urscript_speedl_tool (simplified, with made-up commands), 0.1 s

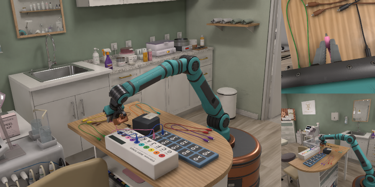R -218 673 1550, -34 84 43, 79 1 61, 12. Base. Camera 740, -2 32 95, 100 6 0

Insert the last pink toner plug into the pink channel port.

speedl(in_tool([-0.126, -0.002, -0.130, -0.27, -1.03, 0.62]), a=5)
rq_move(255)
set_base([0.000, 0.000, 0.00])
